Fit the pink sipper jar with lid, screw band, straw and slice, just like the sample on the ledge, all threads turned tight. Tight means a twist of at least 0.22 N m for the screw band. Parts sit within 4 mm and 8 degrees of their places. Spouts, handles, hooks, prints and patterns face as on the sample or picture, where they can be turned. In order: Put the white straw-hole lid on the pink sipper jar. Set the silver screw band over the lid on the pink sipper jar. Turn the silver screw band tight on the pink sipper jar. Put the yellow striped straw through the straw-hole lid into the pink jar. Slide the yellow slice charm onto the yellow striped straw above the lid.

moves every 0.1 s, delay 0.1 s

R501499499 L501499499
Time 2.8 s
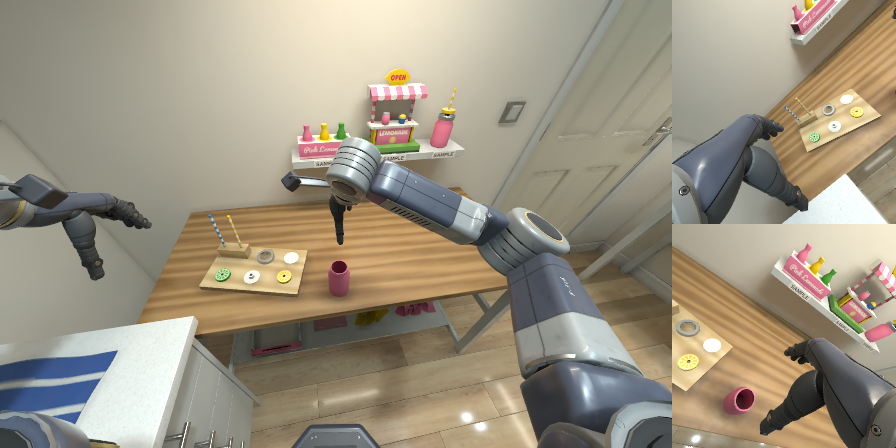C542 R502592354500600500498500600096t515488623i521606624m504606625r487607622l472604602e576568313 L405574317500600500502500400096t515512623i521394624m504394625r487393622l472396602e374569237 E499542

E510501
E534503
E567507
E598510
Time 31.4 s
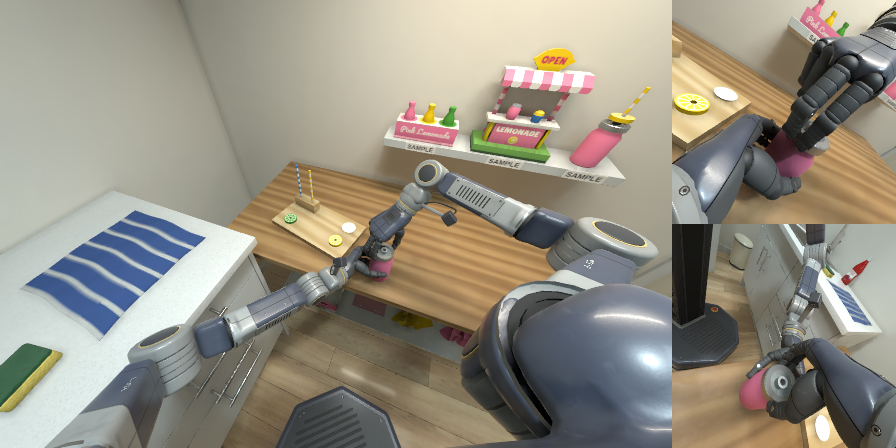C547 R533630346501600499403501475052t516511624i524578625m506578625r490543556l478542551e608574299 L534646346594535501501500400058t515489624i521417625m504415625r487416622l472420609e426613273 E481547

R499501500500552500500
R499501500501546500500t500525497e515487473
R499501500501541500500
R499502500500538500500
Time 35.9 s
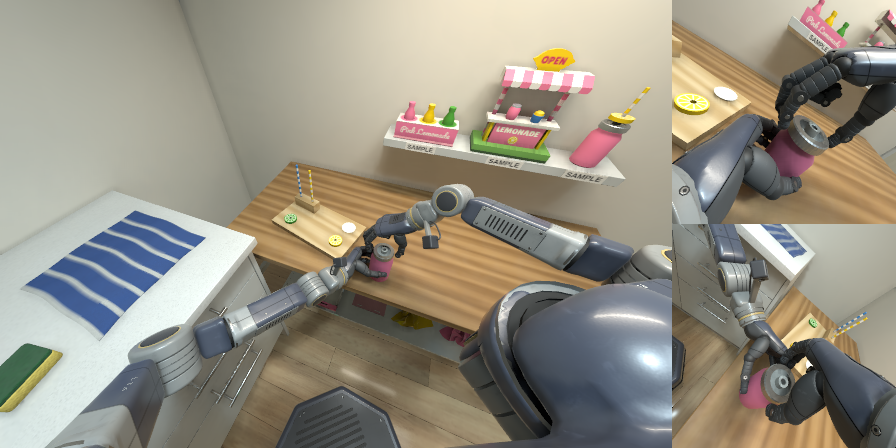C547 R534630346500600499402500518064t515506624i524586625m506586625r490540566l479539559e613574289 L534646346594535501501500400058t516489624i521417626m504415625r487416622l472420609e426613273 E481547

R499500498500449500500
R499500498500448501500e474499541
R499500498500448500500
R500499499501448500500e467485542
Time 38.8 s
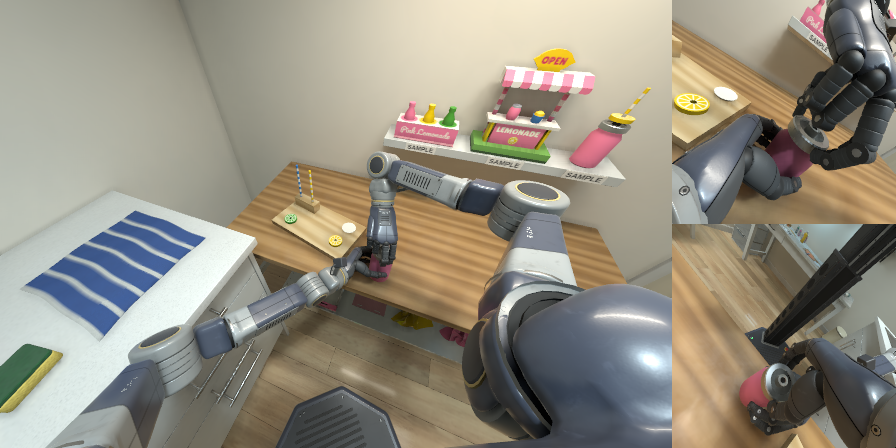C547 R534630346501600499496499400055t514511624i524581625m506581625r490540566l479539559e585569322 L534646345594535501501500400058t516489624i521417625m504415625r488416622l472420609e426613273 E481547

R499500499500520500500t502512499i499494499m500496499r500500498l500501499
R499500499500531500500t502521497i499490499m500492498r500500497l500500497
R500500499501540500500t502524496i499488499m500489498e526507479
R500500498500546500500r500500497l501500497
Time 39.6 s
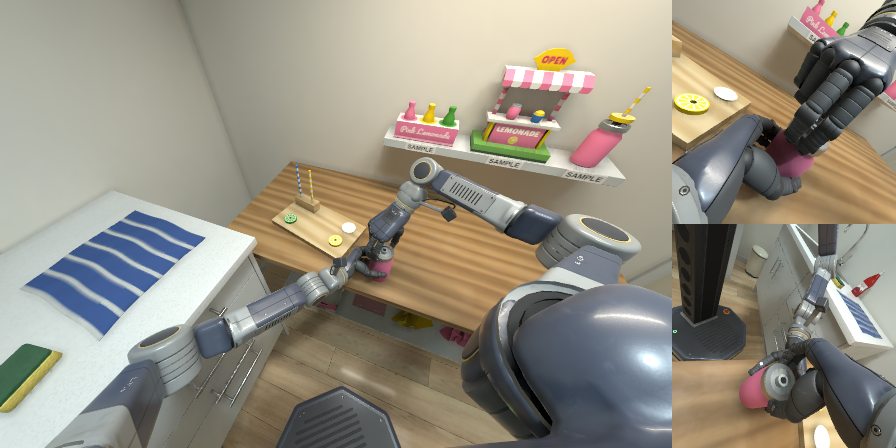C547 R534630346500600499411500453052t515513624i524580625m507580625r490540561l479539555e604575304 L534646345594535501501500400058t515489624i521417625m504415625r488416622l472420609e426613273 E481547

R499499499500551499500r500501497l500500498e522496463
R499499499501547500500
R499500499501541500500e513482479
R499500499500538500500t503525496r499501499l500501499
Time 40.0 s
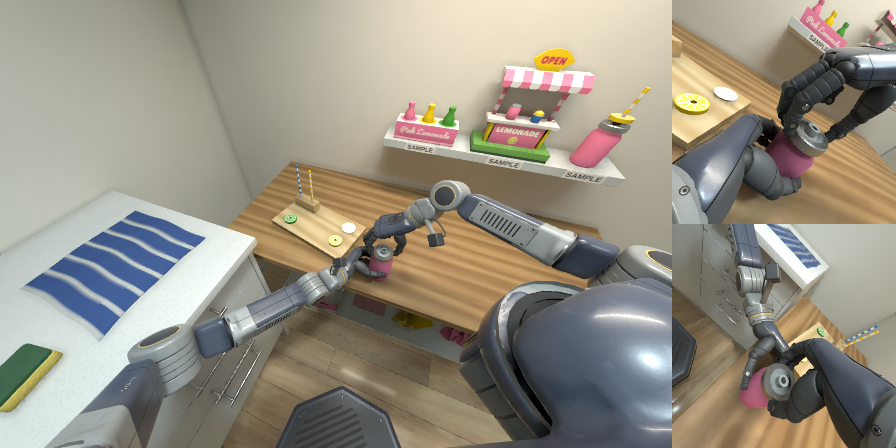C547 R534630346501600500406501535052t514513624i524580625m507580625r490541557l479540552e615571286 L534646346594535501501500400058t515489624i521417625m504415625r488416622l472420609e426613273 E481547

R499499499500536500500e504475497
R499500499500533500500
R498500499500533500500r500501499l500501499
R498500499500536500500
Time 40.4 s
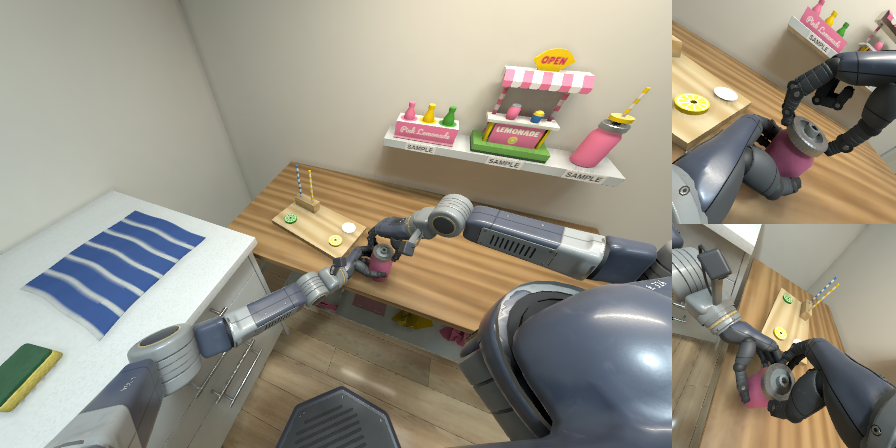C547 R534630346501600499436501577052t514513624i524580625m507580625r490542557l478541552e616566285 L534646346594535501501500400058t515489624i521417625m504415625r488416622l472420609e426613273 E481547

R499500500500540500500
R499500500500543500500
R499500500500545499500e475529536
R499500500500541499500t505525496r500501500
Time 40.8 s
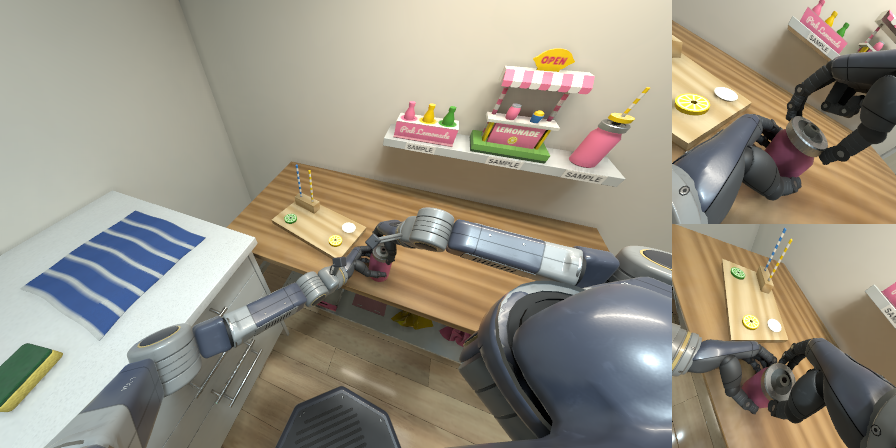C547 R534630346499600499484501599052t514513624i524580625m507580625r490542556l478541551e612576291 L534646346594535501501500400058t515489624i521417625m504416625r488416622l472420609e426613273 E481547

R499500500501532499500
R500500499500521499500 L501500498
R500500499
hold
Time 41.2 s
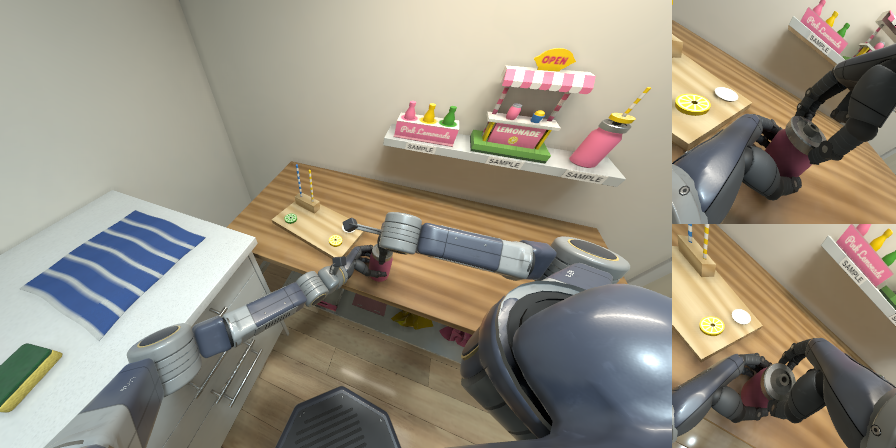C547 R534630346499600500533500595052t515513624i524580625m507580625r490543556l478541551e602584302 L534646346594534501501500400058t516489624i521417625m504416625r488416622l472420609e426613273 E481547

R500500499500501499500
hold
hold
R499500500499499499500t502513499i499494500m500494499
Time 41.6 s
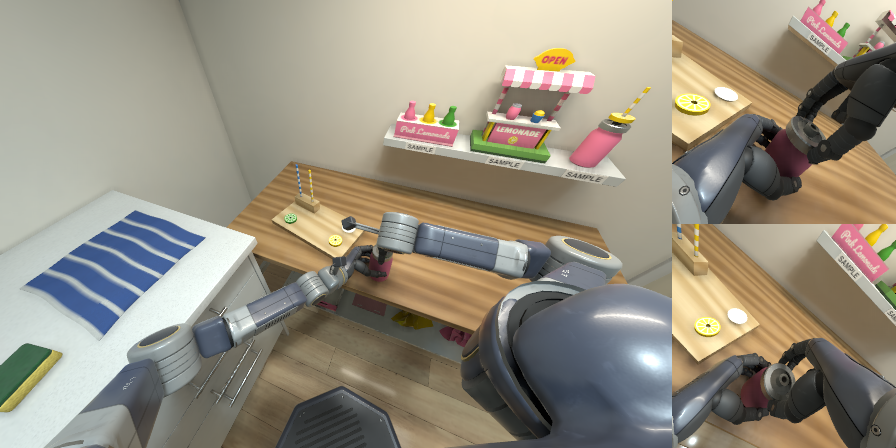C547 R534630346499600500534500594052t515513624i524580625m507579625r490543556l478541551e602584303 L534646346594535501501500400058t516489624i521417625m504416625r488416622l472420609e426613273 E481547

R499500500499497499500t499500500i500499500m500499500e501495501
R499500500500496500500t500499500i500501500m500502500
R500500499500495500500t500498500i500503500m500503500
R500500499500488500500t501498500i500504500m500504500
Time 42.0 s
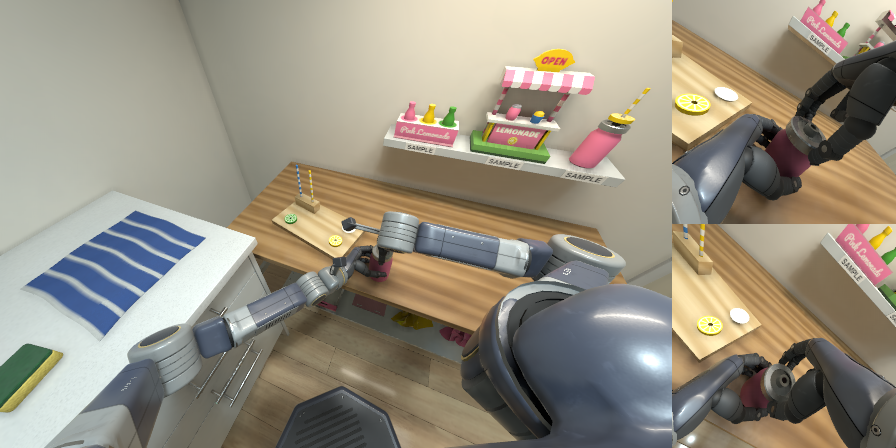C547 R534630346500600500529501596056t514510624i524581625m506581625r490543556l478541551e603583302 L534646346594535501501500400058t516489624i521417625m504415625r488416622l472420609e426613273 E481547

R500499499500479500500t501496500i500505500m500505500r500499502l500499501
R500499498500468500500r500500504l501497503e523481473
R499499498500460500500t500499500r500499504l501498505
R500500498500458500500r500497504
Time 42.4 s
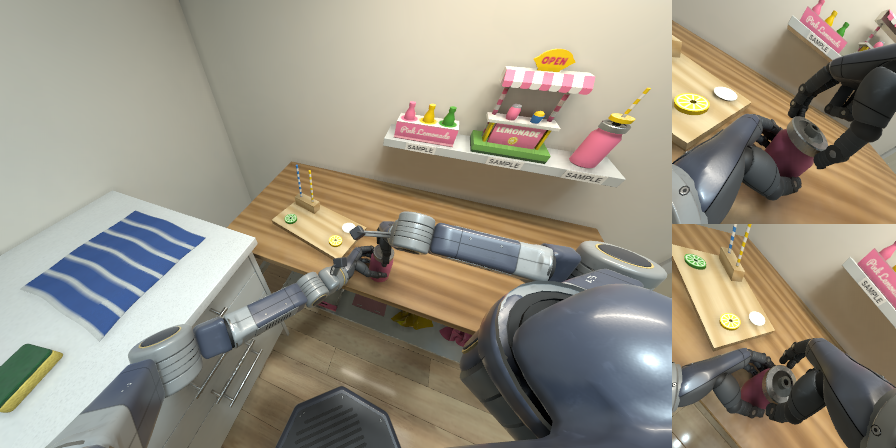C547 R534630346500600499499501600064t515507624i524586625m507586625r490542558l478540552e609578294 L534646345594535501501500400058t515489624i521417625m504416625r488416622l472420609e426613273 E481547

R500500499500460501500r500498504l500500502e514461482
R499499499500463501500r500499505l500500502
R500498500500466501500
R500499500500469501500l500500502
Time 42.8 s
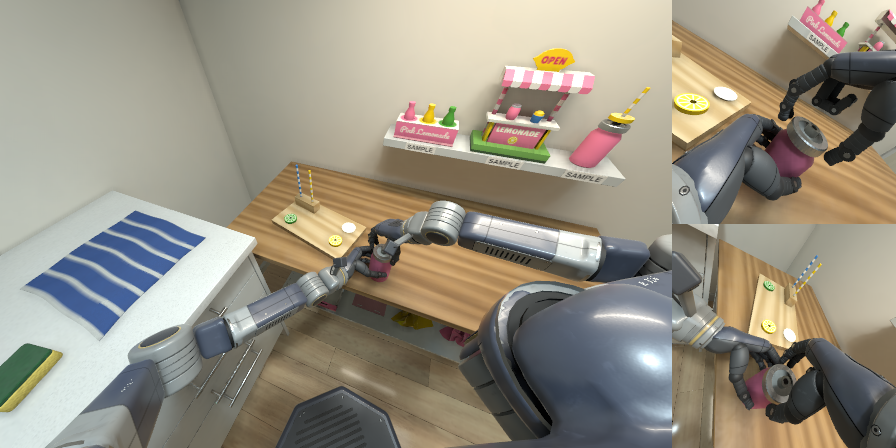C547 R533631346501600499436501577064t515507624i524586625m507586625r490540564l478539557e615560287 L534646345594535501501500400058t515489624i521417625m504416625r488416622l472420609e426613273 E481547

R500499500500470501500
R499499499500467500500l501500502e497514507
R499499499501465500500
R499499499500463501500e491520517
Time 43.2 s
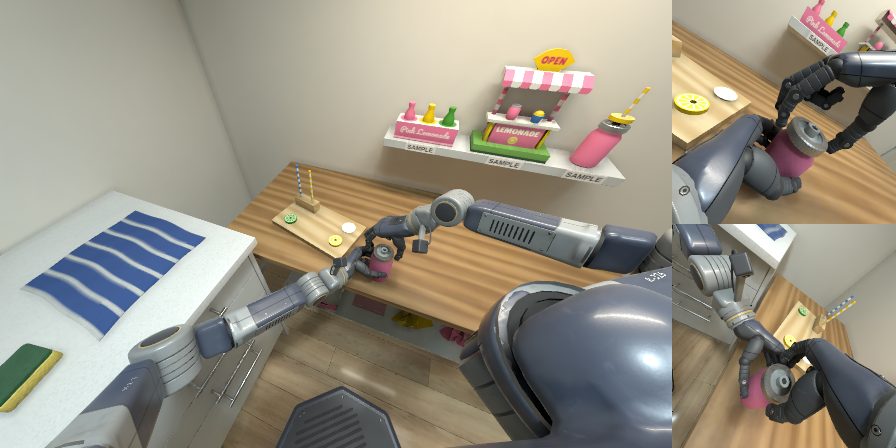C547 R534631346501600499411501545064t515507624i524586625m507586625r490540566l478539558e615562288 L534646346594535501501500400058t515489624i521417625m504416625r488416622l472420609e426613273 E481547

R499500498500457501500
R499499498500451500500e479515534
R499499498500448500500e473506540
R499500499500448500500e468499543
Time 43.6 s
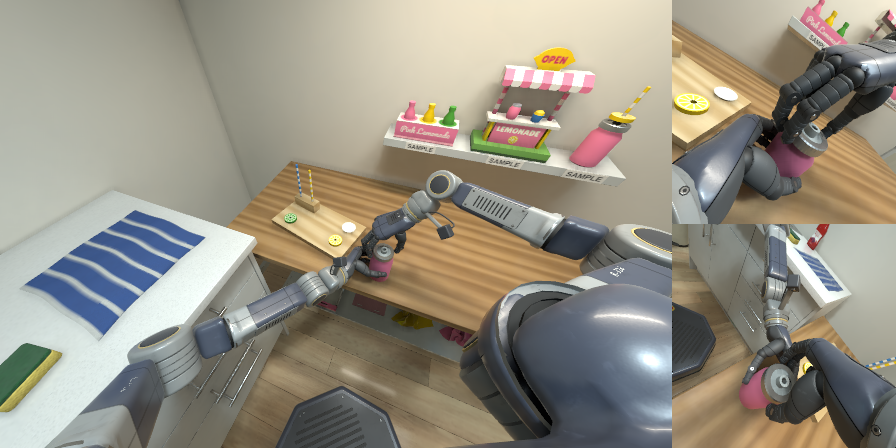C547 R534630346500600499404500472064t515507624i524586625m507586625r490540566l479539559e606571302 L534646345594535501501500400058t515489624i521417625m504416625r488416622l472420609e426613273 E481547

R499500499500448500500
R500499498500448500500e464494537
R500499498500451500500
R500499499501455499500e468492525
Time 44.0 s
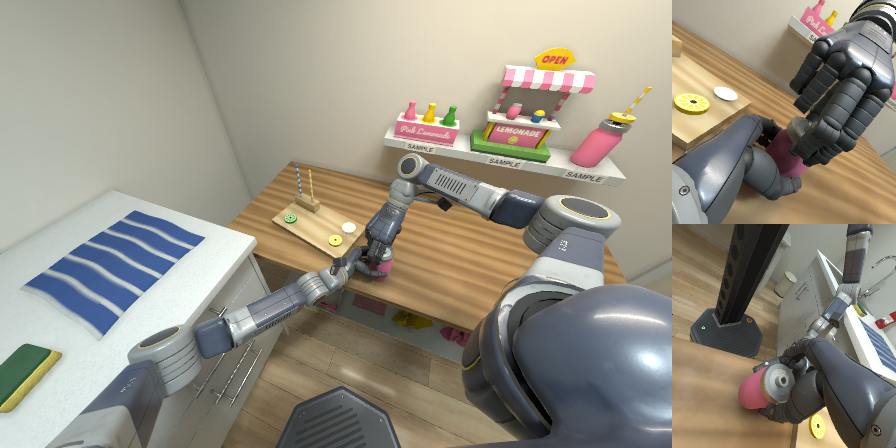C547 R534630346499600499445499417064t515507624i524586625m507586625r490540566l479539559e595569314 L534646345594535501501500400058t515489624i521417625m504416625r488416622l472420609e426613273 E481547

R500499499501464499500e474488519
R500500499500474500500e480484514
R500500499500487500500 Le500502500
R500499499500496500500e497494502
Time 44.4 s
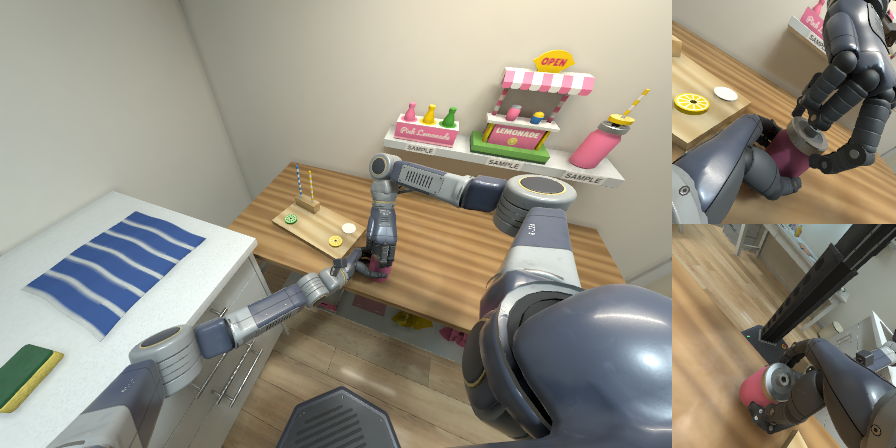C547 R534631346500600499497499400064t515507624i524586625m507586625r490540566l479539559e584565323 L534647345594535501501500400058t515489624i521417625m504416625r488416622l472420609e427613273 E481547

Li499522497m501515497r500506499
hold
hold
Re498508501
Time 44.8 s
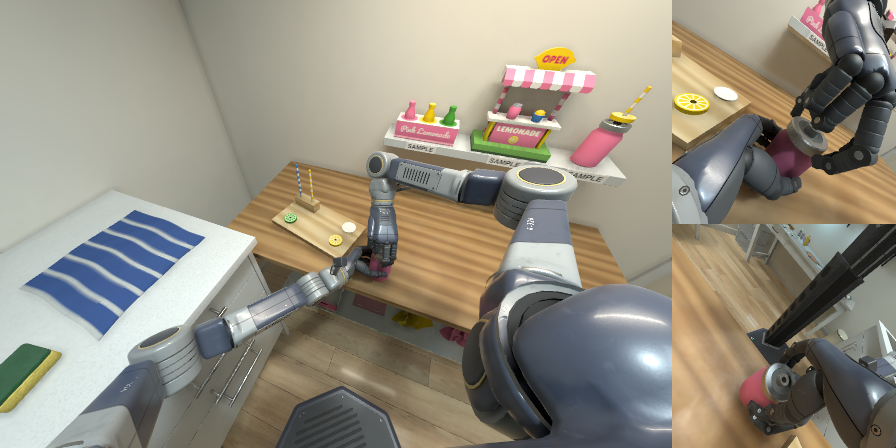C547 R534630346500600499501499400064t515507624i524586625m507586625r490540566l479539559e583562323 L534646345594535501501500400058t515489624i521417625m505416625r488416621l472420609e426613273 E481547

Re500515499
Rt500502500i500497500m500497500e501517498
R500500498501501499500t500511500i500489500m500489500
R500499498500503499500t500512500i500488500m500488500
